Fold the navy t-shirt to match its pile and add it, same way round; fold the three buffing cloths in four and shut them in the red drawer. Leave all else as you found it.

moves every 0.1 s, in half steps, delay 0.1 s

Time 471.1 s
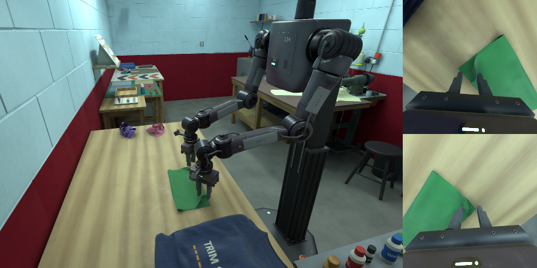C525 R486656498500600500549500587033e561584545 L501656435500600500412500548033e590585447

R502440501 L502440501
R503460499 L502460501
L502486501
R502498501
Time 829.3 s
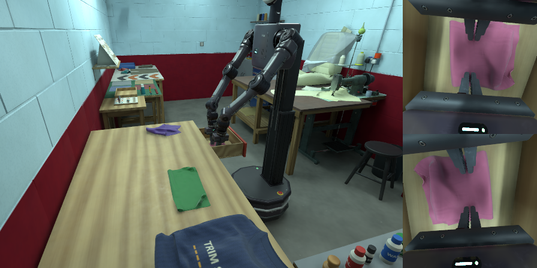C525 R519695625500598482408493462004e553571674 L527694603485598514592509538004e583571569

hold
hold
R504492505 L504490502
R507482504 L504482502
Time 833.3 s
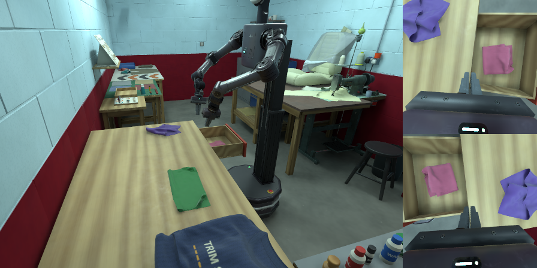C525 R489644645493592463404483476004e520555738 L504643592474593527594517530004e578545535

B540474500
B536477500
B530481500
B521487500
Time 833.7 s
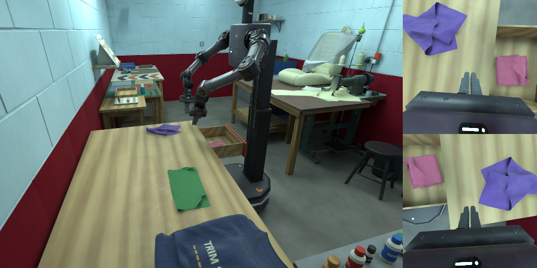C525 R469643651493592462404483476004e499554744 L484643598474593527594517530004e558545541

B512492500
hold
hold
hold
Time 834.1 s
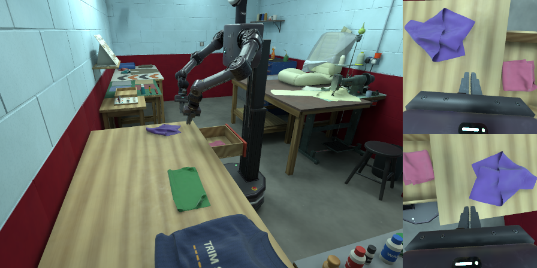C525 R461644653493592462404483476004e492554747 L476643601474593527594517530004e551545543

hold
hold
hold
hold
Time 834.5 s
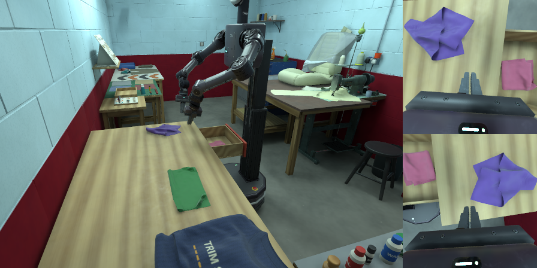C525 R463643653493592463404483476004e493555746 L478643600474593527594518530004e551545543

hold
hold
hold
R499502497503504499532 L499498497501498498532
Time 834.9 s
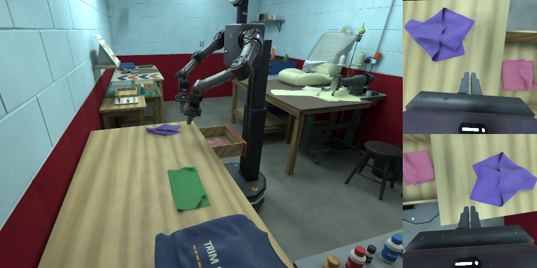C525 R462643653493592463404483476004e492555746 L477643601474593527594518530004e551545543

R492508493506506497500 L496498495499498497500
R486514488512512495500 L492498493498496495500
R483518481515518494500 L492500489499492490500
R480522478517520493500 L492500486497492489500
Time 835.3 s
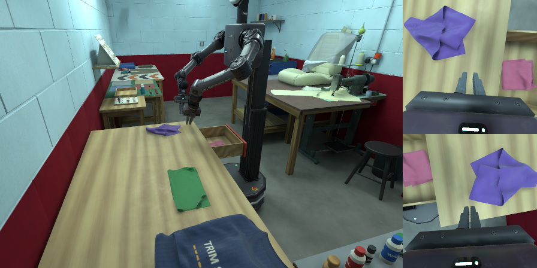C525 R460645652494594468403487480004e491556741 L476643600476593527593515532021e550545544

R479524480520522493500 L492500486497492489500
R481522480521522491500 L492498486498490487500
R481520480518522492500 L492498486498490487500
R482520479518520492500 L491498488499492490500
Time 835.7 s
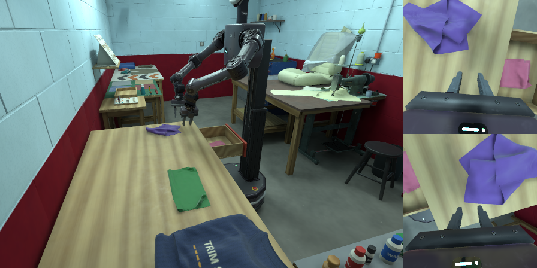C525 R456651647496598482400495495036e487558725 L474643596482596524592508538036e545545546

R483520481517518493500 L492498489499492490500
R489514487514514496500 L495498493498494492500
R494508494508510498500 L497498496
hold
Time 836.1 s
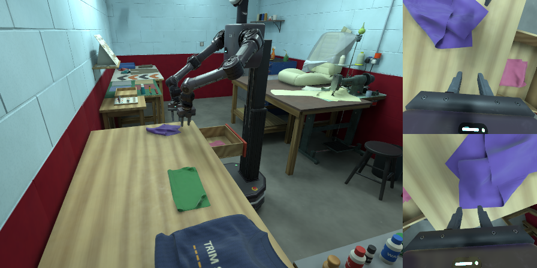C525 R452655642499600495400500508036e487558707 L472643593488597522590501544036e541545548

hold
R503498504500500500500
hold
hold
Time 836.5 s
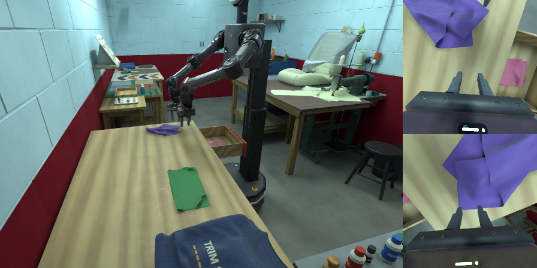C525 R451656642500600496401500510036e487558705 L472643593488597521590501544036e541545548

hold
hold
L503498504500498500500
R503496504
L502498501
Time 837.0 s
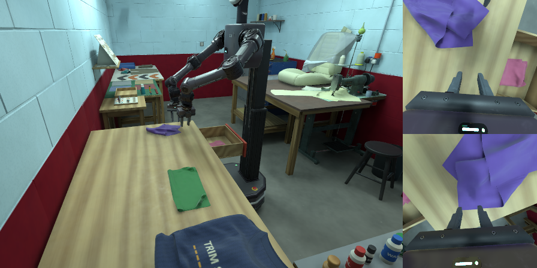C525 R451656642500600496401500510036e487558704 L472643593488597522590501544036e541545548

hold
hold
hold
R503508504
R505518503502500501500
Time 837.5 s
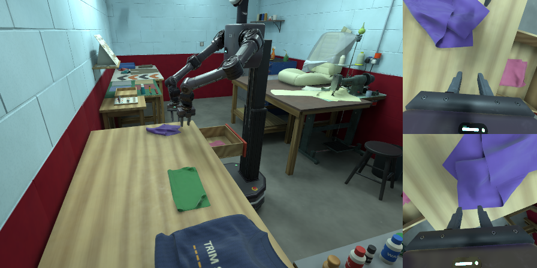C525 R451656642500600496401500510036e487558705 L472643593488597522590501544036e541545548

R507528504502502501500
R508532502
R505528503502502501500
R505520503
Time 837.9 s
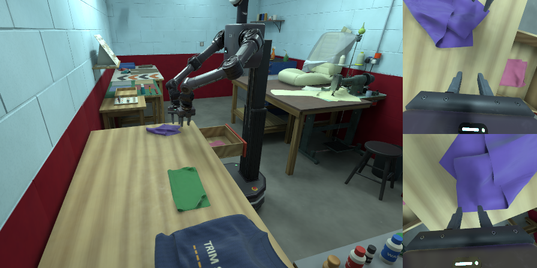C525 R452662642500600497401500511036e488559702 L472643593488597521590501544036e541545548

R503512504
hold
hold
hold
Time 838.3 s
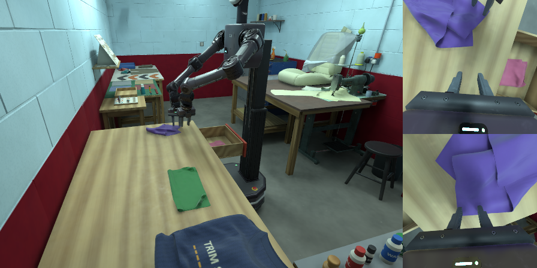C525 R452665642499600498401499512036e490560699 L472643593488597521590501544036e541545548

hold
R504500502
hold
R503502504
R503502504
R503502504
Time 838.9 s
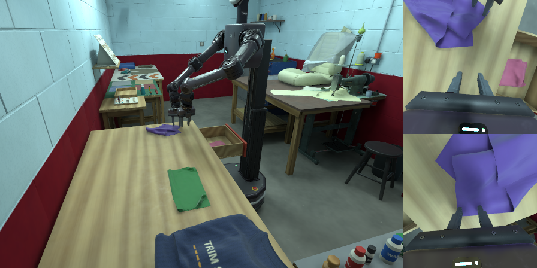C525 R452665642499600498401499512036e490560699 L472643593488597522590501544036e541545548

R503504504
hold
hold
hold
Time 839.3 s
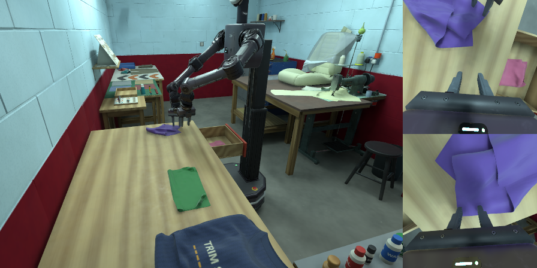C525 R452665642499600498401499512036e490560699 L472643593488597522590501544036e541545548

R503504504500500500490
hold
R503502504
hold
hold
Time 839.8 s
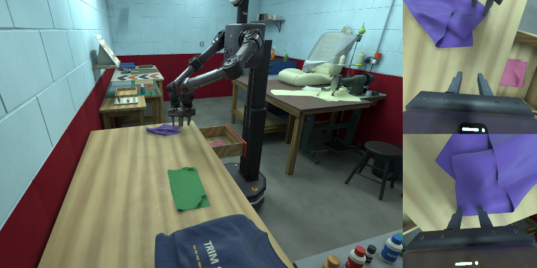C525 R452665642499600498401500512036e490560698 L472643593488597522590501544036e541545549

R503504504500500500497
hold
hold
R503502504500500500490
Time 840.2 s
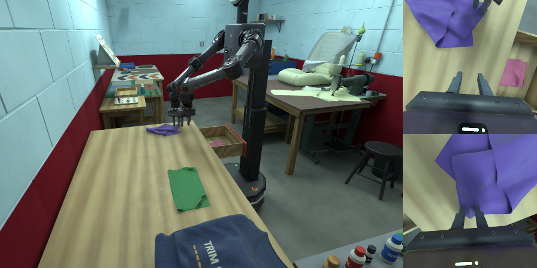C525 R452665642499600499401500512023e490560698 L472643593488597521590501544036e541545548

hold
hold
hold
hold
hold
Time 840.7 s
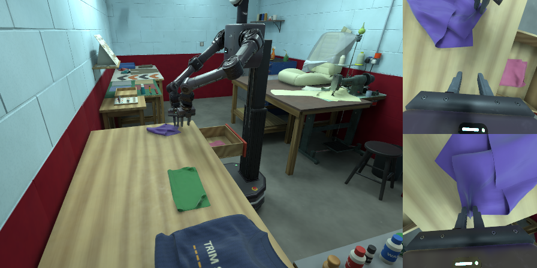C525 R452665642499600499401500512013e490560698 L472643593488597521590501544036e541545548

R503498504
R503500504498500499493
R503500504498500499493
R504500505500500500493
hold
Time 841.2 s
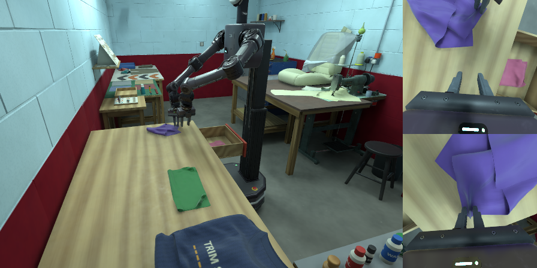C525 R452665642500600498401500512013e490560698 L472643593488597522590501544036e541545548

hold
R503500504500500500495
hold
hold
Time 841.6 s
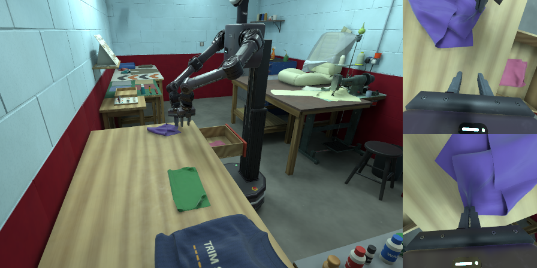C525 R452665642500600499401500512002e490560698 L472643593488597522590501544036e541545548

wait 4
R503494504500500500509 L499500506498500499500
R503486506497498501500 L494500511496500498500
R502474508496496500500 L489504517495498497500
R502464513496494500500 L485506524493496496500
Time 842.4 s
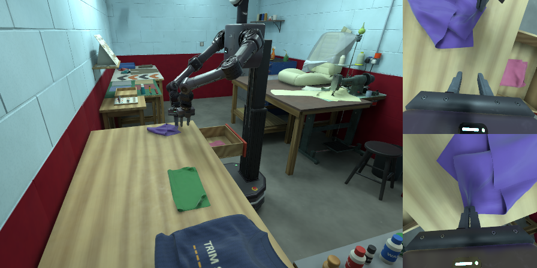C525 R452664643500600498401500511003e489560700 L470644594489597520589501545036e540545549

R502456517496492500500 L482510529491494495500
R502454522495492502500 L478512531491494495500
R501458523494490503500 L478514531491494495500
R502464526493490505500 L478514531491494495500
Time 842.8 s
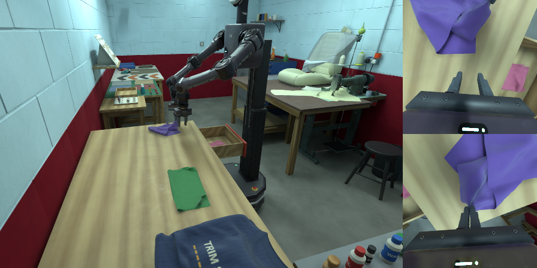C525 R452654646499600494400499505003e487559711 L466647600492599514588500548036e532548557

R502468530492490507500 L477516529491496495500
R500470537492490507500 L479516530491496495500
R498472540493490508500 L480518528491496495500
R499474543492492510500 L478520527491496495500
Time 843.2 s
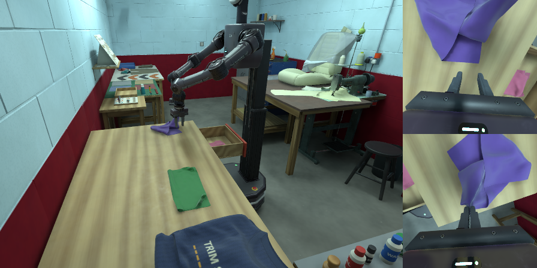C525 R452648653494599488400494497003e486557725 L460651607496600507586500551036e524550568

R501480544493492508500 L482520524493496496500
R501484539494492506500 L487516520495496497500
R502490526497494505500 L493512512496498498500
R501494514498498504500 L496506507498498499500
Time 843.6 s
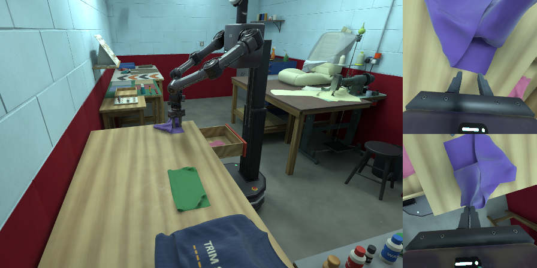C525 R451644662490598483401488492003e489555739 L456655612499600502584499554036e517551581

R503496506499498502500
hold
L504498497499500502500
hold
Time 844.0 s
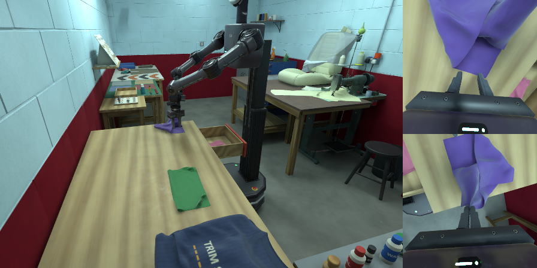C525 R451643664489598482401487491003e490554742 L455656612500600502584499555036e516551584

hold
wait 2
R501500498
R502500496 L505498498
hold
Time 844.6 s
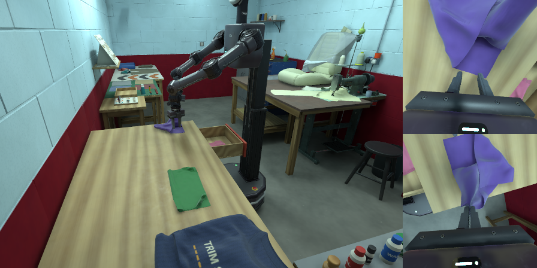C525 R451644663489598482401487491003e490554742 L456656612499600501584500554036e516551584

hold
hold
L506498501500504500500
L510498503500508500500
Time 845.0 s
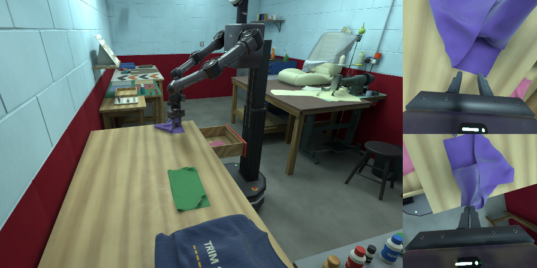C525 R451644663489598482401487491003e490554741 L456656612499600501584500554036e517551584

L513502505500514500500
L517508507500518500500
L519514511500520500500
L519518511500520500500
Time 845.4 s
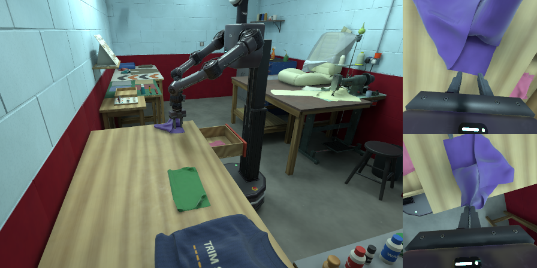C525 R451644663489598482401487491003e490554741 L458657614500600501590500544036e517552583

L519522511500520500500
L520524509500518500500
L517522507502514501500
L511518504502510501500
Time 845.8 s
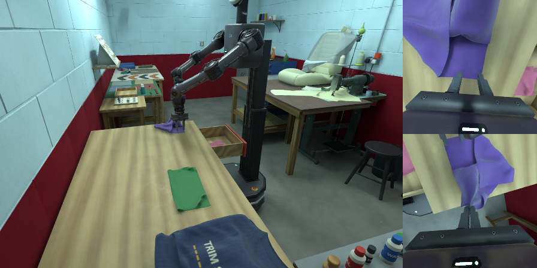C525 R451644663489598482401487491003e490554741 L462663616500600501595500531036e518554584

L506510501500506500500
hold
hold
hold
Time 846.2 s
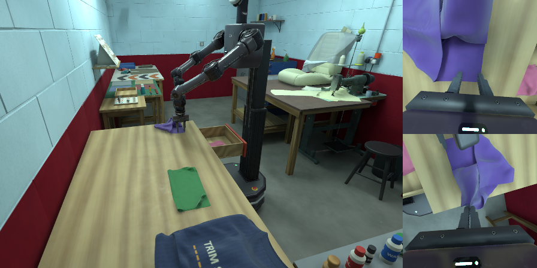C525 R451644663489598482401487491003e490554741 L463665617500600502596499527036e518555586

hold
L504500497
L503502499
L503504499
L504504500
L504506500
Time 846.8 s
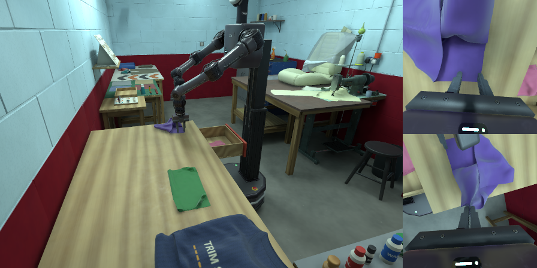C525 R451643663489598482401487491003e489554741 L462665616500600502596500527036e518555586

hold
L504504500
hold
L504502500
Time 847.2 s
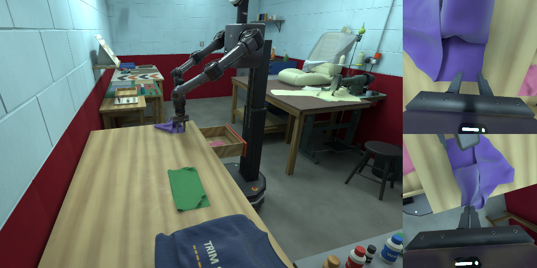C525 R452644663489598482401487491003e489554741 L462665616500600501596500527036e518555586

L504502500500500500497
hold
hold
L504504500502500501509
hold
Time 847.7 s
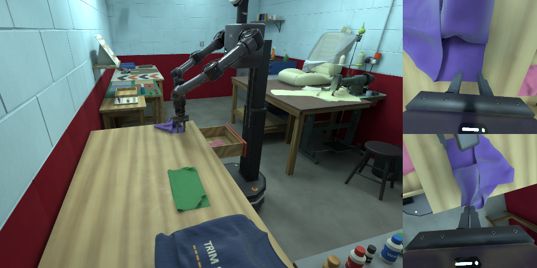C525 R451643663489598482401487491003e489554741 L462665616500600501596500528036e518555586

L505502498501500498497
hold
L504504500
hold
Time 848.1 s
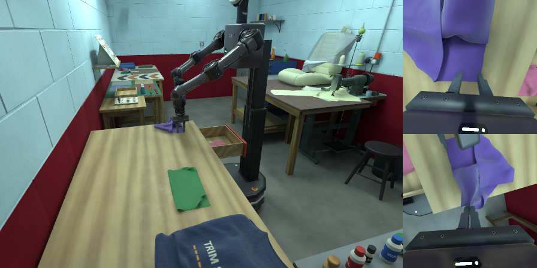C525 R451644663489598482401487491003e489554741 L462665616500600502596500528030e518555586

L507502499500500500497
hold
L506504501500500500497
hold
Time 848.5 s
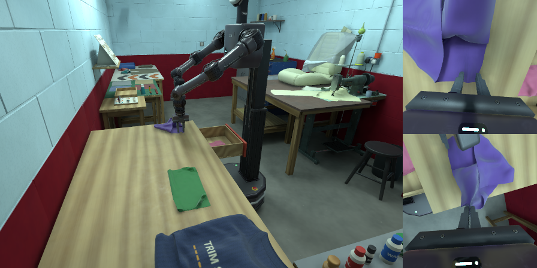C525 R451644663489598482401487491003e489554741 L462665616499600501596500528024e518555586

L507504499
L507504499501500498497
hold
L505504498500500500497
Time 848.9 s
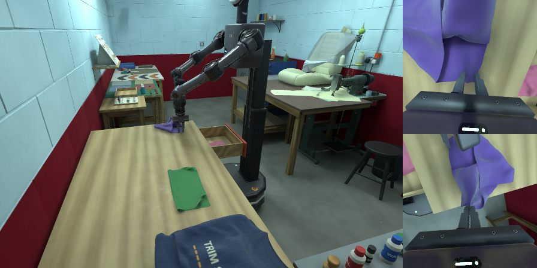C525 R451643663489598482401487491003e489554741 L462665616500600501596500528021e518555586

hold
L507502499501500498497
hold
L504504500500500500497
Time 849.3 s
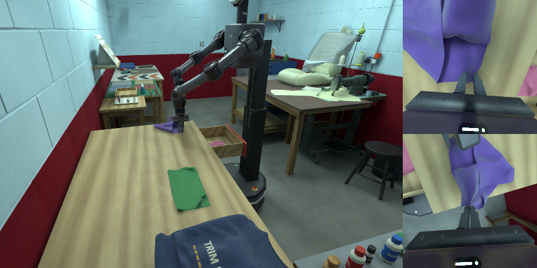C525 R451644663489598482401487491003e489554741 L462665616500600501596500528016e518555586

hold
L507504499
hold
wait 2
L504500500
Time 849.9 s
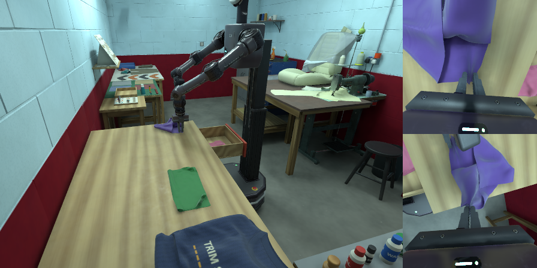C525 R451643663489598482401487491003e489554741 L462665616499600501596500528013e518555586

L507500499501500498497
hold
hold
hold
hold
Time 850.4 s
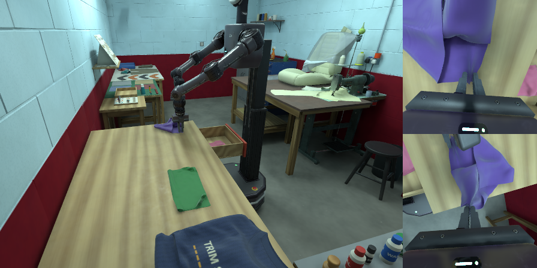C525 R451644663489598482401487491003e489554741 L462665616500600501596500528010e518555586

L504500500500502500497
hold
L504500500500500500497
hold
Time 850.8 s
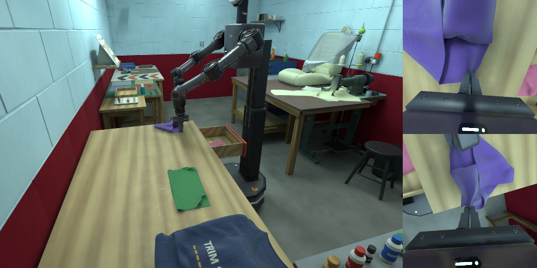C525 R451643663489598482401487491003e489554741 L462665616500600501596500527003e518555586

hold
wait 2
L504500500502500501509
hold
hold
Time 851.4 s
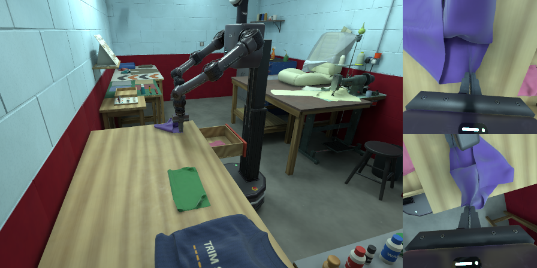C525 R451644663489598482401487491003e489554741 L462665616500600502596500528002e518555586

hold
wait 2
R499494502 L504494497
R498490504499496502500 L505484496501500503500
R496482507501492503500 L505468491500500504500
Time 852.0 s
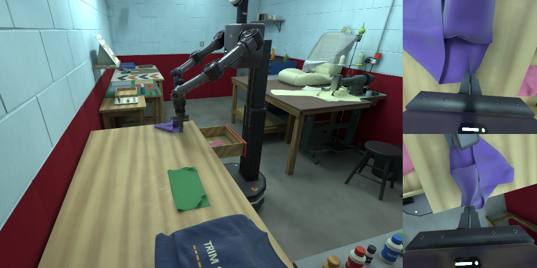C525 R451643663489598482401487491003e489554741 L462665616500600502596500528003e518555585

R496474511503488504500 L506454489501500507500
R494464515503484504500 L507438488501500510500
R494458515502482505500 L509428487500500512500
R497452510502486505500 L510422485499500513500
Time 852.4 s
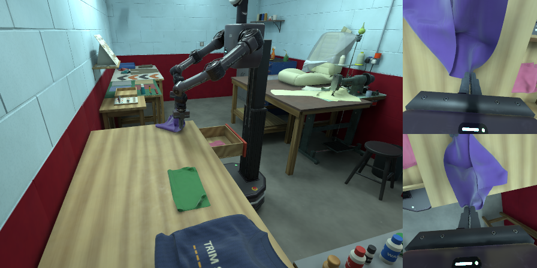C525 R450638666488598482403485482003e489551744 L463655614494600502596505528003e521552574

R500450504500490504500 L510422485501500514500
R502448501500494504500 L510422485502500513500
R507448499499498506500 L512422486500500512500e520466456
R510448499499500506500 L515424485500500509500e518466459
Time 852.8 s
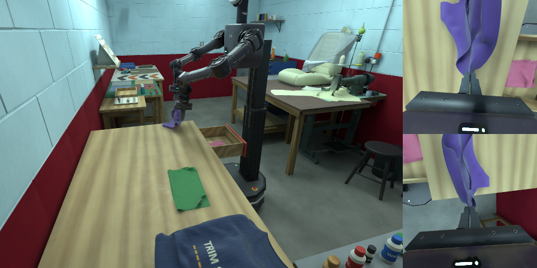C525 R449627667486597481405481474003e488547748 L465638611484599503595515528003e527545560

R511444501497500505500 L519424486501498507500e520470463
R513444501497498505500 L521424486501498507500e521470466
R516444500500498504500 L526424487501498507500
R520442497500500504500e491476504 L527424488501498507500
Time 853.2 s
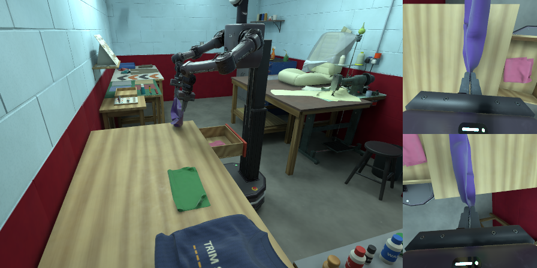C525 R451615667482596479407476474003e488543752 L468621608477597503593522529003e532538551

R521442495499500506500e487460507 L529424489501498507500e518460471
R523442495499498506500e484452507 L531428490500498509500e515446472
R527444497498498504500e485450506 L534432489501498507500e516438475
R524450497498500504500e487454502 L532440492500498504500e515444481
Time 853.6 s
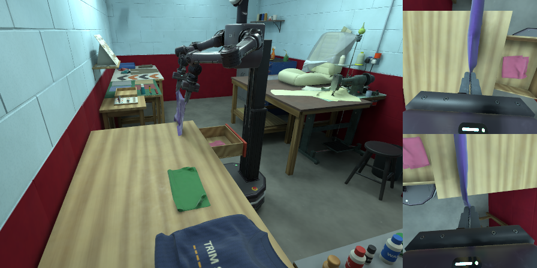C525 R455603666477595478408472473003e486535753 L474605605470595503591527530003e537529544

R521460495e489462499 L525452496500498504500e510454485
R516472495499498502500e491474495 L518470496e509466491
R511484497e495484497 L511482497e505480496
R504492500e496492498 Le501490498
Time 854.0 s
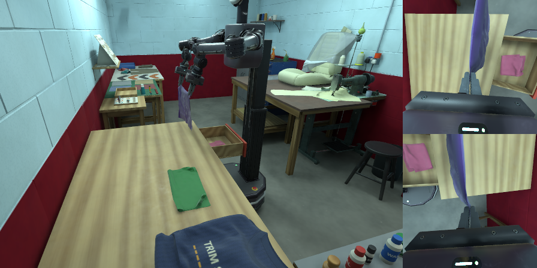C525 R459594665476594477409470473003e484526754 L480594604467594502590531532003e541518540

hold
L502498501
hold
hold
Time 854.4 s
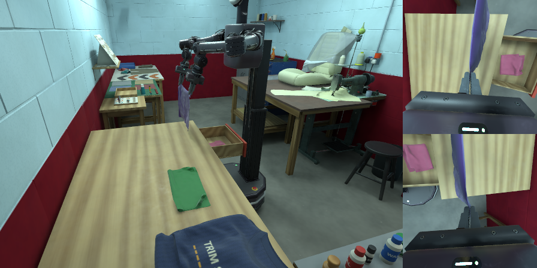C525 R460593665476594477409470473003e484525754 L480594604467595502590530532003e541517540

hold
hold
hold
hold
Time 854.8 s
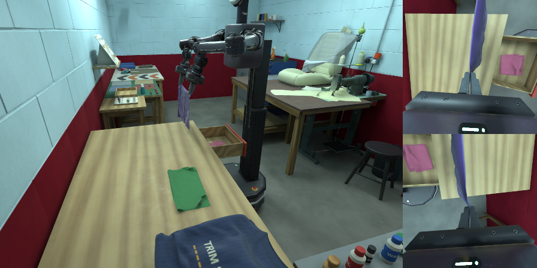C525 R460593665476594477409470473003e484525754 L480593604467594502590530531003e541517540

hold
hold
hold
B500502500
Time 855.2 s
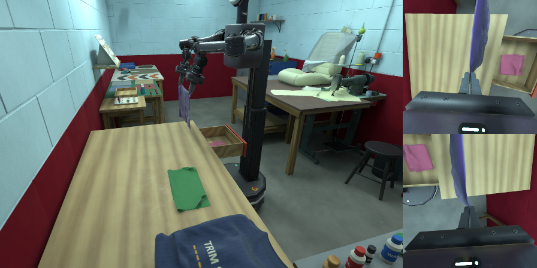C525 R460593665476594477409470473003e484525754 L480593604467594502590530531003e541517540

B499507499
B497514497
L505498496501500503500 B495521496
B494528496
